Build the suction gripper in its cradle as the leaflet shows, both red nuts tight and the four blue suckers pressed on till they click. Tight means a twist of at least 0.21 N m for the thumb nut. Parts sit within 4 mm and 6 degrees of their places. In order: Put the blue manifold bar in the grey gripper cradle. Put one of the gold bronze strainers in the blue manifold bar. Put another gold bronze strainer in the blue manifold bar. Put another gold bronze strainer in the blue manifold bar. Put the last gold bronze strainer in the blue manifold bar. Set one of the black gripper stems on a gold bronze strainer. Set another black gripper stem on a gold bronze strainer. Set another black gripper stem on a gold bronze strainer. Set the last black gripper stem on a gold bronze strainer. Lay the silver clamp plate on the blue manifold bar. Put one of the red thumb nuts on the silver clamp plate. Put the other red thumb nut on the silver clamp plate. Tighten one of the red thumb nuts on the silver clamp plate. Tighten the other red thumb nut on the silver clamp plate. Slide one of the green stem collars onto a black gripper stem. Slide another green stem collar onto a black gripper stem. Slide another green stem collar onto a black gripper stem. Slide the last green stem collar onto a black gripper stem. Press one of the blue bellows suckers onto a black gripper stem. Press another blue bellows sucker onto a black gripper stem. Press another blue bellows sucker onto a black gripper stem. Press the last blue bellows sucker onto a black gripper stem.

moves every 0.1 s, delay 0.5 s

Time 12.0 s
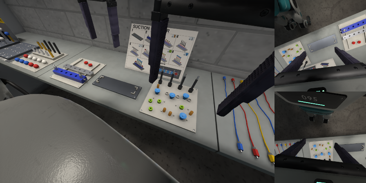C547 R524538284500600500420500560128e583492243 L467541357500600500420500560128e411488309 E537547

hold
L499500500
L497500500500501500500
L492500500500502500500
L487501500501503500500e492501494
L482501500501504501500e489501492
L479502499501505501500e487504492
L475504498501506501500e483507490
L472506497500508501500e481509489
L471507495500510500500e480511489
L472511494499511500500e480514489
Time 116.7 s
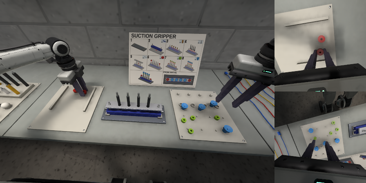C547 R586578308500600500410500544044e632525250 L424608348500600500507500600028e385535283 E503547

L543473486
L548480484
L550485484
L551488483
L551488483e525488514
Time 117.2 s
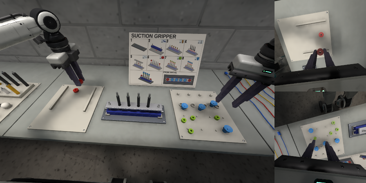C547 R586578308500600500410500544044e632525250 L429586346500600500507500600028e387526284 E503547

L551488484e530487515
L552488484e531489514
L552489483e533490513
L551488483e537489512
L551489483e539489510
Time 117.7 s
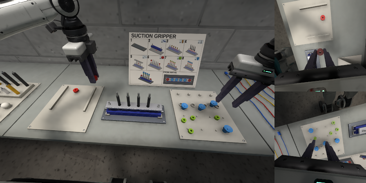C547 R586578308500600500410500544044e632525250 L455575337499600500507500600028e397521291 E503547

L551489484e541489508
L551489484e542489505
L551492484
L551498484
L549506484
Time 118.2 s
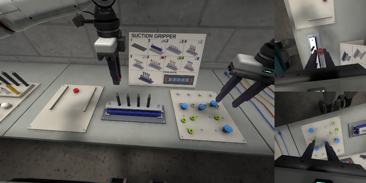C547 R586578308500600500410500544044e632525250 L483568328499600500507500600028e416514299 E503547

L539519487
L528529491
L516538495e510514503
L508541498
L502533500
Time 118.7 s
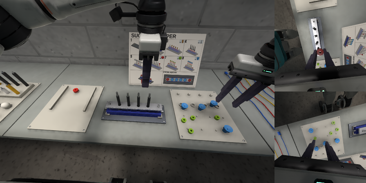C547 R586578308500600500410500544044e632525250 L511564319499600500507500600028e440509301 E503547

L500522500
L500511500
hold
hold
hold
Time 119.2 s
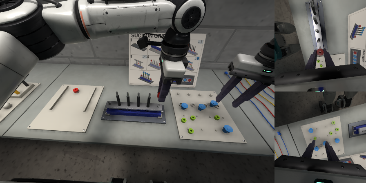C547 R586578308500600500410500544044e632525250 L525580315499600500507500600028e451516303 E503547

hold
L499505500
L499511500
L499513500
L500512500
L500511500
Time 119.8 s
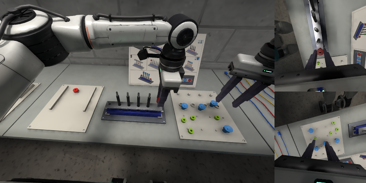C547 R586578308500600500410500544044e632525250 L525586315500600500507500600028e451519304 E503547

L500510500
L500506500
hold
hold
L500501500500500500515
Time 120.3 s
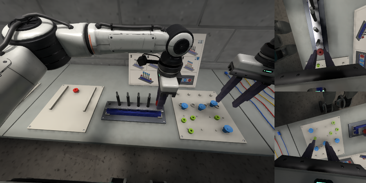C547 R586578308500600500410500544044e632525250 L525592315500600500507500600028e451522304 E503547

hold
hold
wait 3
L500500500
hold
hold
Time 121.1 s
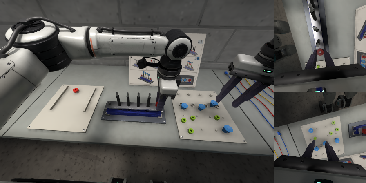C547 R586578308500600500410500544044e632525250 L525594314500600500507500600037e451523304 E503547

L500488500
L500475500500499500500
L499464501500497500500e500479496
L497458501500495500504e498474494
L488459504500489500500
L478466507500484500500
L468476510499482500500
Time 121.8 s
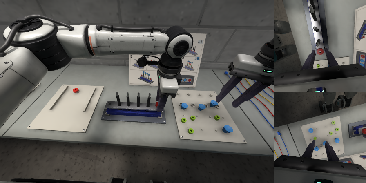C547 R586578308500600500410500544044e632525250 L525591314500600500507500600043e451523304 E503547

L462483512499481500500
L459489513500481501500
L458493513500481501500e465495495
L457496513500481500500e465496494
L457497514500481500500e465499493
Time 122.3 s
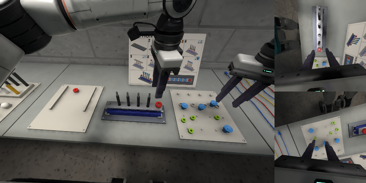C547 R586578308500600500410500544044e632525250 L518570317500600500487500599047e446511302 E503547

L457499514499481501500e468500492
L457500514499481501500
L458501514500481500500
L457503514500481500500
L457504514500482501500
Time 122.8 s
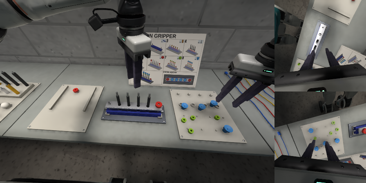C547 R586578308500600500410500544044e632525250 L495566324501600500452500588047e426509300 E503547

L458504514500482501500
L458505513500481501500e477504488
L457507513500481500500e478503487
L458508514500481500500
L458508514500481501500
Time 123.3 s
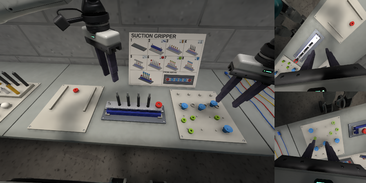C547 R586578308500600500410500544044e632525250 L472566332501600500424501565047e409511295 E503547

L458509513500481501500
L458511513500481500500
L459513513500481500500
L460514513500481501500e489505491
L461516513500481501500e491505493
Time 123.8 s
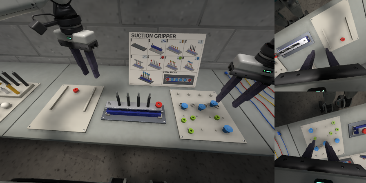C547 R586578308500600500410500544044e632525250 L448570339501600500406501534047e396514288 E503547

L462519513501481500500e491508494
L465526511501481500500
L470531510500482501500
L481535507500485501500
L491537503500488500500
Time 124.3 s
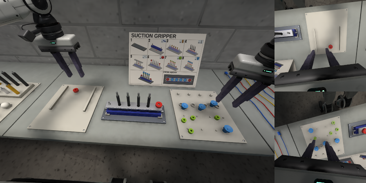C547 R586578308500600500410500544044e632525250 L426577346500600499400500498047e388518283 E503547

L496531501501493500500
L498521500
L500511500
hold
hold
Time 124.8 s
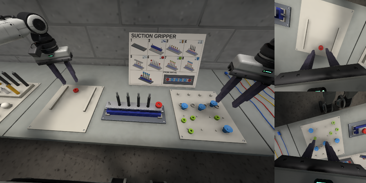C547 R586578308500600500410500544044e632525250 L411593351500600499406500466047e385525281 E503547

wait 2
L501508500
L501517500e502502503
L501521500
L500517501
L500511500
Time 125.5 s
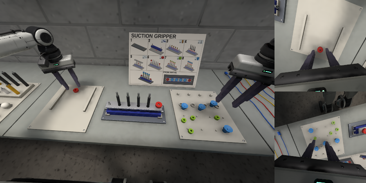C547 R586578308500600500410500544044e632525250 L410601352500600500408500462047e384529281 E503547

hold
hold
L500499500500500500460
L500499500500500500460
L500500500500500500460
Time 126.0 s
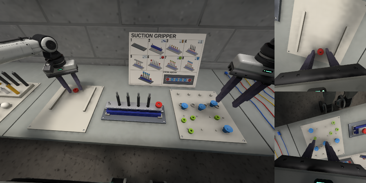C547 R586578308500600500410500544044e632525250 L410609352500600500407500462047e384530282 E503547

hold
L500500500500500500471
hold
hold
hold
hold
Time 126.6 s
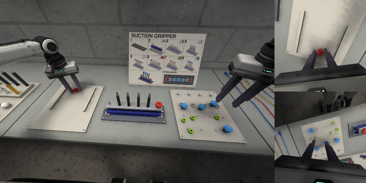C547 R586578308500600500410500544044e632525250 L410610352500600500407500462029e384531282 E503547

hold
L500488500
R498500500500499500500 L500476500
R488498501500493500500 L500464500500498500500
R477496503500487500500 L502459499499496500500
R469494504500484500500 L511460494499491500500
R465494504500482500500e486489523 L521465488500485500500e501483498
R464495503500480500500 L529471483500482500500
R464495504500480500500 L535476479499481500500
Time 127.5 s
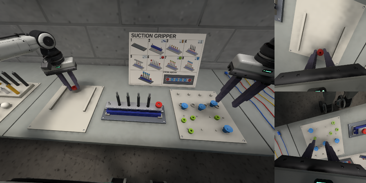C547 R585578308500600500409500542044e632525250 L410603352500600500408500462028e384529281 E503547

R463496504500481500500 L540481478499481500500
R464497504500481501500 L542485477499481500500
R464499504500481501500 L542489476500481499500
R464501504500481500500e477494523 L542493476500481499500e508489505
R463503504500481500500e476495522 L543497476499480499500e511488507
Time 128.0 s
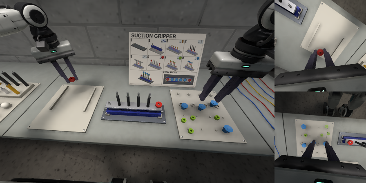C547 R568575310501600500400501510044e626520261 L420583346500600501420500440028e384521280 E503547

R464506504500481501500e475498521 L543501475499480499500
R465509505500481501500 L543505476500481499500
R466511504500481500500 L542508477500481499500
R468515504501481500500 L538513478499482499500
R472519504501482501500 L532516482499484499500
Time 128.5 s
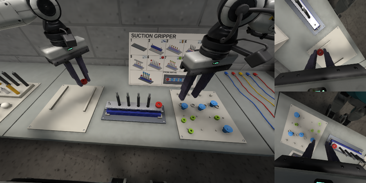C547 R548575312501600500404501473044e614518275 L443577333499600501446500416028e388516282 E503547

R481521502500486501500 L519517489500489500500
R491519501500491500500 L508515495500494500500
R497512501500495500500 L502509498500497499500e500500500
L500503500
hold
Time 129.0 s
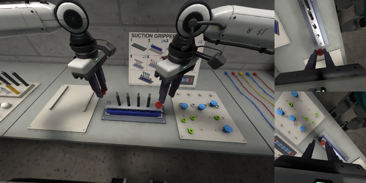C547 R529581314501600500420501440044e600518286 L465581320500600500479500402028e396512288 E503547

hold
hold
R500505499 L500506500
R499511499 L500511500
R499515500 L500513500
